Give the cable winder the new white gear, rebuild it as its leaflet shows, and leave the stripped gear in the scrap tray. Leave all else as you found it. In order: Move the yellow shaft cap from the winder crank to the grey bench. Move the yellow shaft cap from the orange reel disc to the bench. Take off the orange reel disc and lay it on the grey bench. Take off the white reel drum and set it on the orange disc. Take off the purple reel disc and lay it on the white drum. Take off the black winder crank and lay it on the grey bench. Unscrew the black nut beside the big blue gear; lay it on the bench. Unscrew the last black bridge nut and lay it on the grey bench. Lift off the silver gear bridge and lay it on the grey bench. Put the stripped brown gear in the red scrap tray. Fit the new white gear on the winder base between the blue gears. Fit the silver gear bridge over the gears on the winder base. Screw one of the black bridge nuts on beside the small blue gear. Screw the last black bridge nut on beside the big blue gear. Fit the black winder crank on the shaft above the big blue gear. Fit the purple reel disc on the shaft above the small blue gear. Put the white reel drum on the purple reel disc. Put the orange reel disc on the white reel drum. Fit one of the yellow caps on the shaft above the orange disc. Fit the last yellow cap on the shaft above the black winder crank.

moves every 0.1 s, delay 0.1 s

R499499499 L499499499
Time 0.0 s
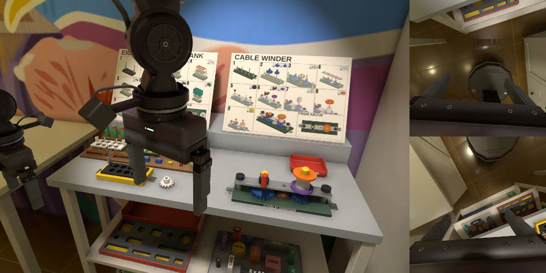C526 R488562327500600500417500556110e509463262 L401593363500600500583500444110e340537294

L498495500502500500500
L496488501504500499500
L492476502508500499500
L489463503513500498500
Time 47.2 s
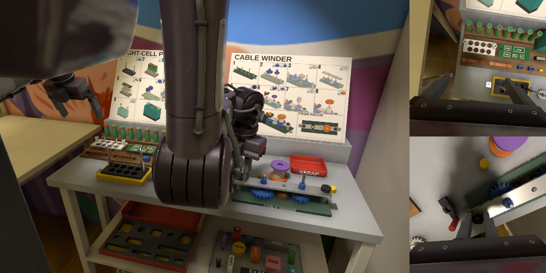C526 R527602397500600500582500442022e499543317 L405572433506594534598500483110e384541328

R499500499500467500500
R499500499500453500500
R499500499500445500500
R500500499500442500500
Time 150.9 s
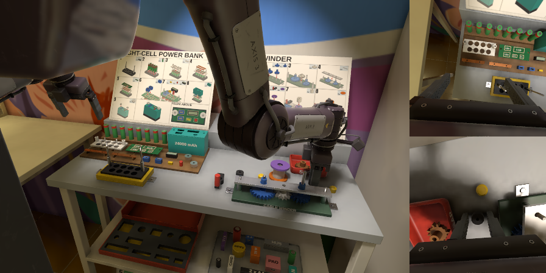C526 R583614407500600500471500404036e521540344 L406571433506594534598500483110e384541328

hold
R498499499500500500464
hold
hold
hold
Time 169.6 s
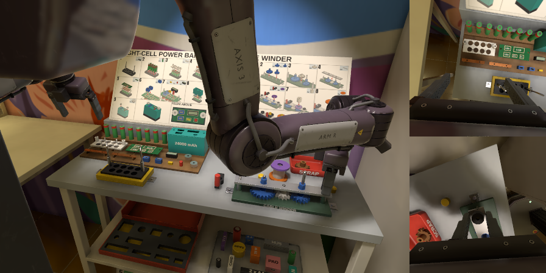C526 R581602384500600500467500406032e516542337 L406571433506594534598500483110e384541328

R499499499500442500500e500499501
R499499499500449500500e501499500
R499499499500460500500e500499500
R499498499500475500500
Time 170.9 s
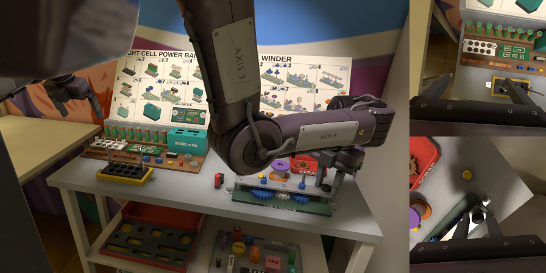C526 R581602384500600500559500420028e516542337 L406571433506594534598500483110e384541328

hold
hold
R499499499500502500500
R499499499500513500500
R499499499500526500500
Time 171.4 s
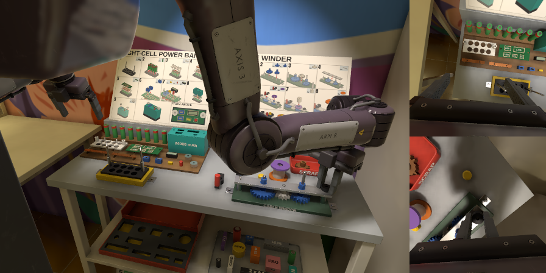C526 R581602384500600500559500419022e516542337 L406571433506594534598500483110e384541328

R499499499500540500500
R499499499500552500500
R499499499500557500500
R499498499500558500500
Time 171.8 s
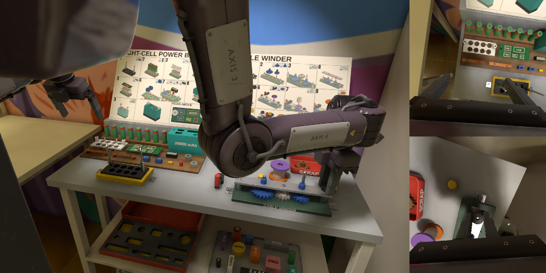C526 R581602384500600500504500400022e512543336 L405571433506594534598500483110e384541328

R499498499500559500500
R499498499500559500500
R499498499500558500500
R499498499500558500500
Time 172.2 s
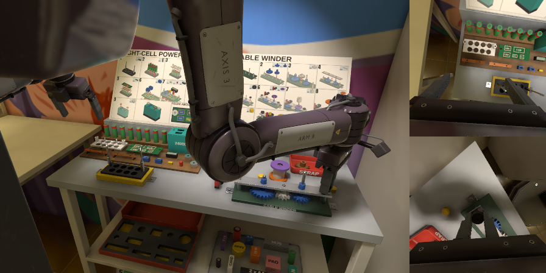C526 R581602384500600500424500435022e508544335 L406571433506594534598500483110e384541328

R499498499500558500500
R499498499500557500500
R499498499501558500500
R499498499501558500500
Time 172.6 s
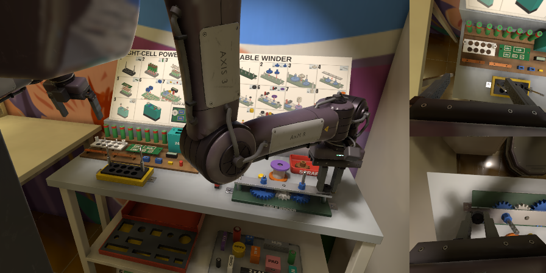C526 R581602384500600500402500519022e506544334 L406571433506594534598500483110e384541328

R499498499500557500500
R499498499500558500500
R499498499500558500500
R499498499500558500500
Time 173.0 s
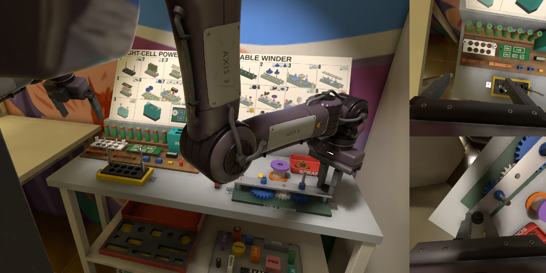C526 R581602384500600500454500589022e507544334 L406571433506594534598500483110e384541328

R499498499500558500500
R499498499500558500500
R499498499500557500500e509498511
R499498499500558500500
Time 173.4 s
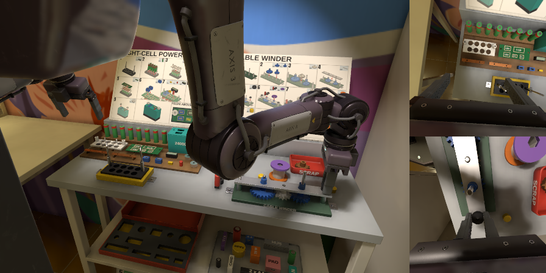C526 R581602384500600500540500592022e509543336 L406571433506594534598500483110e384541328

R499498499500558500500
R499498499500558499500
R499498499500558499500e505498509
R499498499500558500500e501499503
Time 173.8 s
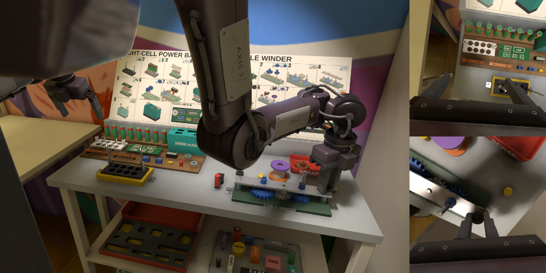C526 R581602384500600500597500526022e513542341 L406571433506594534598500483110e384541328

R499498499500558500500e500500500
R499498499500556499500e501500500
R499498499500545499500e501501499
R499498499500532500500
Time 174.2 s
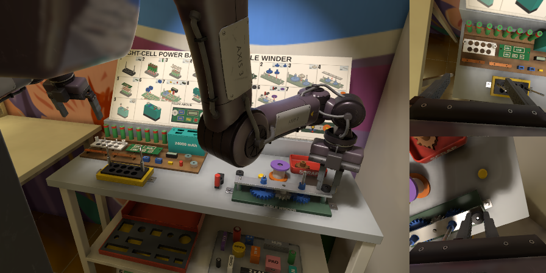C526 R581602384500600500581500441022e513542342 L406571433506594534598500483110e384541328

R499498499500517500500
R499498499500506500500
hold
hold
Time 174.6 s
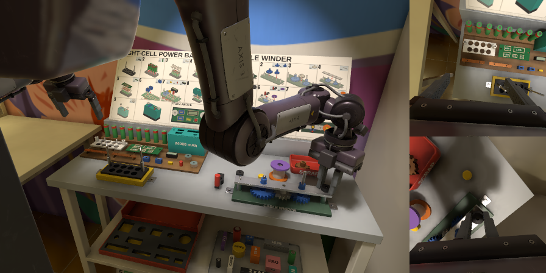C526 R581602384500600500559500419022e513542343 L406571433506594534598500483110e384541328

R499498499500499500510
hold
hold
hold
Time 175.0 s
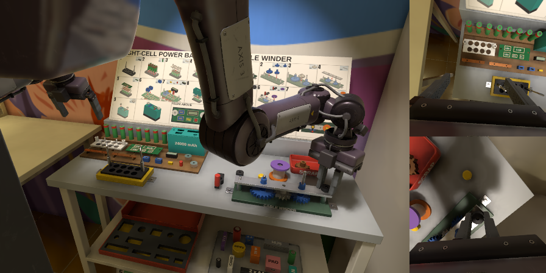C526 R581602384500600500560500420030e513542343 L406571433506594534598500483110e384541328

hold
hold
R499499500500494500500
R499499500500482500500
R499499499500467499500
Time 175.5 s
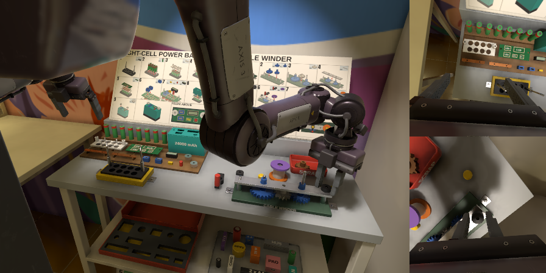C526 R581602385500600500563500422032e514542342 L406571433506594534598500483110e384541328

R499499499500452500500
R499499498500444500500
R499499499501442500500
R499499500501442500500
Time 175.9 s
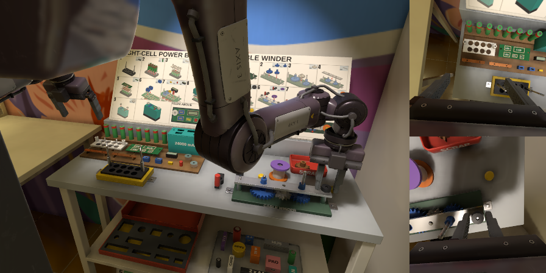C526 R581602384500600499598500478032e511543338 L406571433506594534598500483110e384541328

R499499499500443500500
R499499499500443500500
R499499499501443500500
R499499499500442500500
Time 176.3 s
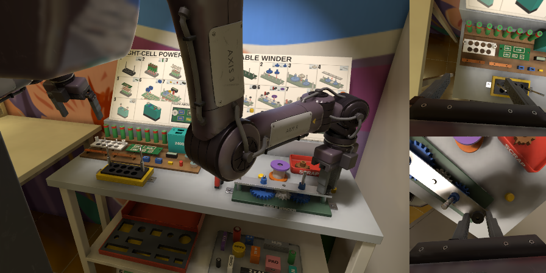C526 R581602384500600500578500563032e508544335 L406571433506594534598500483110e384541328

R499499499500442500500
R499499500500442500500
R499499500500442500500
R499499499500442500500
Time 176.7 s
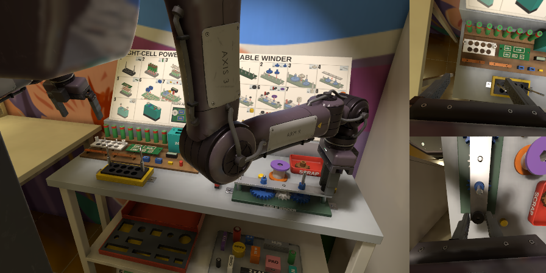C526 R581602384500600500499500600032e506544334 L406571433506594534598500483110e384541328

R499499499501443500500
R499499500501442500500
R499499500500442500500
R500499499499442500500
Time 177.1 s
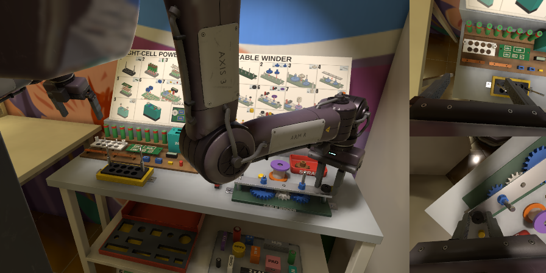C526 R581602385500600500421500562032e506544334 L406571433506594534598500483110e384541328

R500499499500443500500e512498505
R499499499500443500500
R499499499500442500500
R499499499500442500500
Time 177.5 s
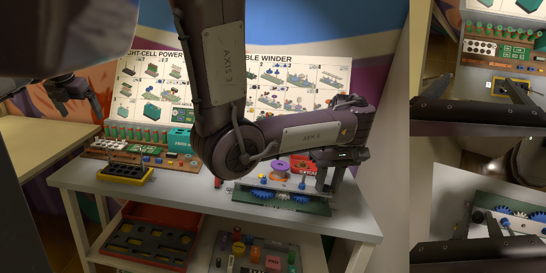C526 R581602385500600500403500477032e510543336 L406571433506594534598500483110e384541328

R499499499500442500500
R499499499500442500500e512498504
R499499500500443500500e505499503
R499499500500443500500e502499502
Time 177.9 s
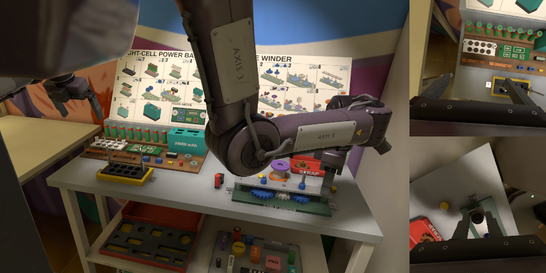C526 R581602384501600500457500410032e516542337 L406571433506594534598500483110e384541328

R499499499500442500500e501499501
R499499499500448500500e501499501
R499499499500461500500e499500500
R499499499500475500500
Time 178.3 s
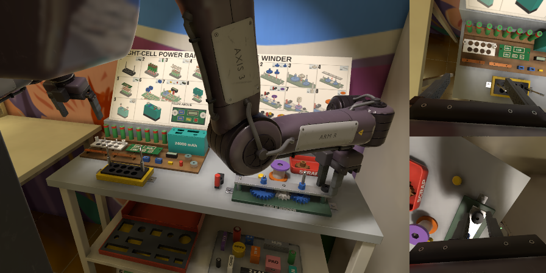C526 R581602384500600500540500408032e516542337 L406571433506594534598500483110e384541328

hold
R499498500500498500500
hold
R499499499
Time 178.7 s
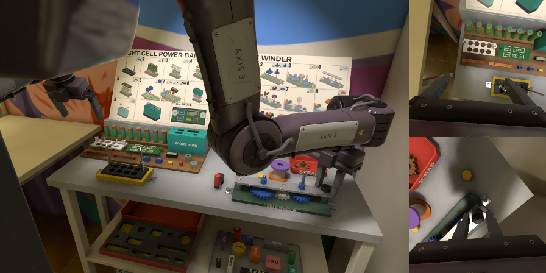C526 R581602384500600500559500420032e516542338 L406571433506594534598500483110e384541328

hold
hold
R499500499
hold
hold
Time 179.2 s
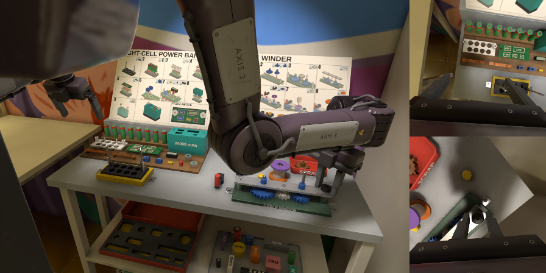C526 R581602384500600500559500420032e516542337 L406571433506594534598500483110e384541328

hold
R499499499500500500468
hold
hold
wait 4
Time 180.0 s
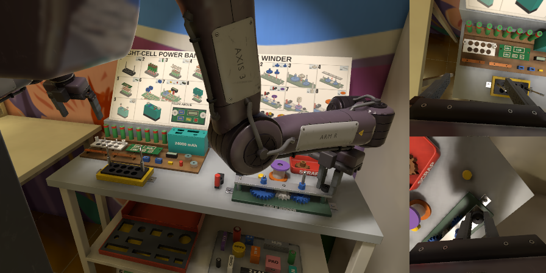C526 R581602384500600500559500420022e517542337 L406571433506594534598500483110e384541328

hold
R500498499500506499500
R500498499500518499500
R500498499500532499500
R500498499500545499500
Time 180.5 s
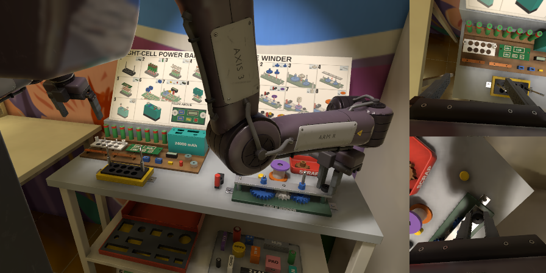C526 R581602384500600500549500413022e516542337 L406571433506594534598500483110e384541328

R500498499500552500500
R500498499500555500500
R500498499500555500500
R500498499500555500500
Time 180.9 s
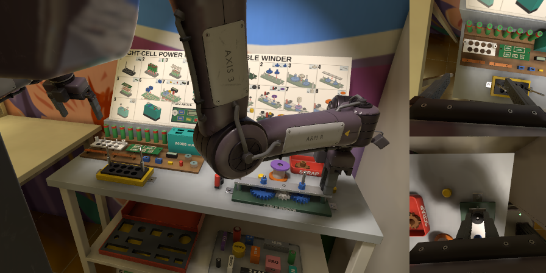C526 R581602385500600500474500403022e511543336 L405571433506594534598500483110e384541328

R500498499500555500500
R500498499500555500500
R499498499500555500500
R499498498500555500500
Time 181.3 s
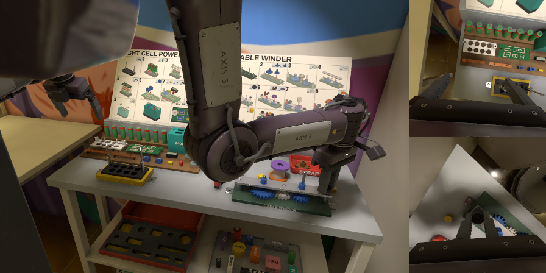C526 R581602385500600500410500455022e507544335 L405571433506594534598500483110e384541328

R499498498500555500500
R499498498500555500500
R499498498500555500500
R499498498500555500500
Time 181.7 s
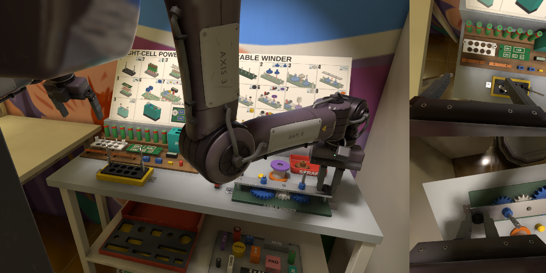C526 R581602385500600500408500538022e506544334 L406571433506594534598500483110e384541328

R499498499500555500500
R499498499500555500500
R499498499500554500500
R499498499500555500500
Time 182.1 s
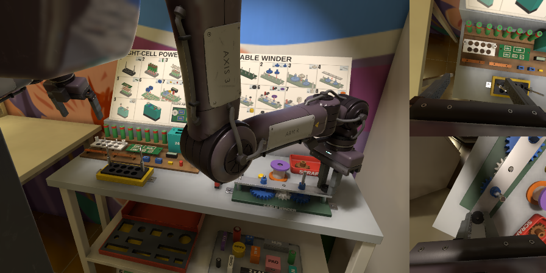C526 R581602385500600500468500595022e507544334 L406571433506594534598500483110e384541328

R499498499500555500500
R499498499500555500500e509498511
R499498499500555500500
R499498499500555500500
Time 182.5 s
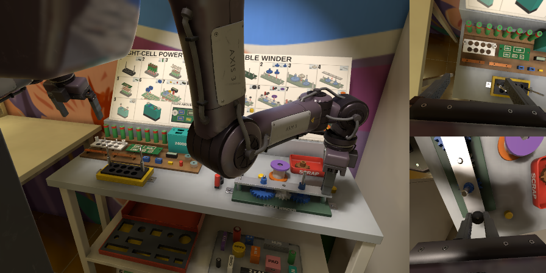C526 R581602384500600500551500586022e510543337 L406571433506594534598500483110e384541328

R499498499500555500500
R499498499500555500500e506498510
R499498499500555500500e503499505
R499497499500554500500e502500503
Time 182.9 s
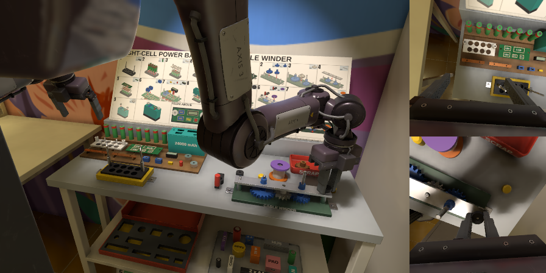C526 R581602384500600500598500518022e513542342 L406571433506594534598500483110e384541328

R499497499500555500500e501500501
R499497499500555500500e501500500
R499497499500555499500e501500500
R499497499500555499500e502500501
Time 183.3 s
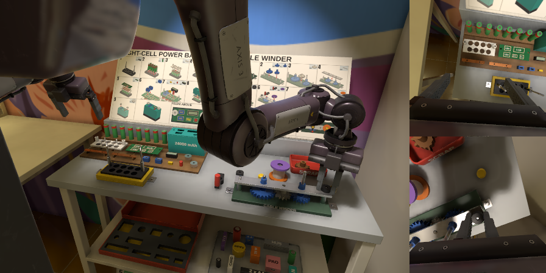C526 R581602384500600500579500439022e513542342 L406571433506594534598500483110e384541328

R500497499500549500500e502500501
R500497499500538500500
R500497499500524499500
R500497499500511499500
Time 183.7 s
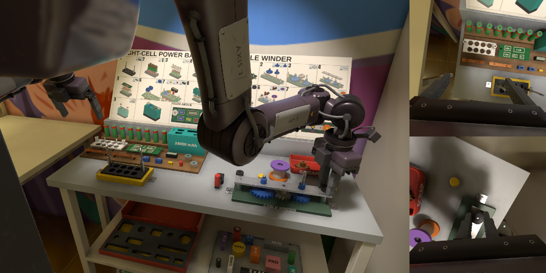C526 R581602384500600500519500402022e513542343 L406571433506594534598500483110e384541328

hold
hold
R500497499500501500514
hold
hold
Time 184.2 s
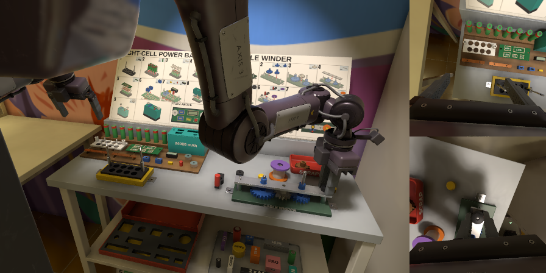C526 R581602384500600500510500400022e513542344 L406571433506594534598500483110e384541328

hold
hold
R498500499
R498498499e501502495
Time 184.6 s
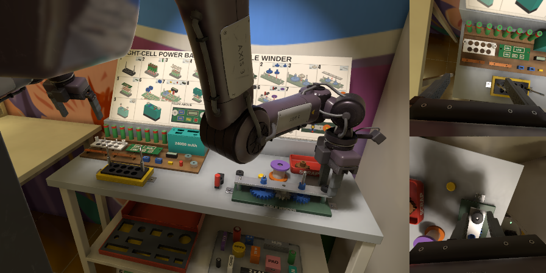C526 R581602384500600500509500400036e514541344 L406571433506594534598500483110e384541328

R499493499e504502490
R499489499e507501487
R498486500500499500500
R494488502500492500500
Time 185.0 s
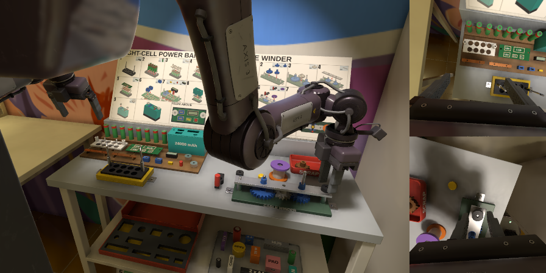C526 R581599384500600500510500400036e515542339 L406571433506594534598500483110e384541328

R488494506500480500500
R479498511500466500500
R471499515500454500500
R468499518501447500500
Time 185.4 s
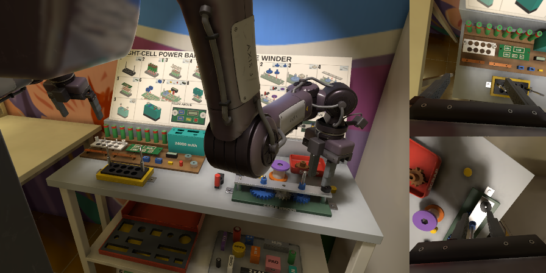C526 R575597389500600499547499412036e515543334 L406571433506594534598500483110e384541328

R467500519501445500500
R467499518500445500500
R468499518500445500500
R467499518500445501500
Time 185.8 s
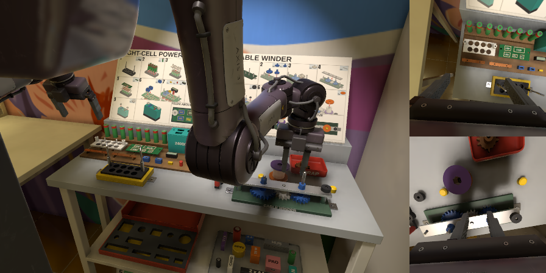C526 R561596398501600499598499478036e509544331 L405571433506594534598500483110e384541328

R467499518500446501500
R468499519501446500500
R468500519501445500500
R468503518500445500500
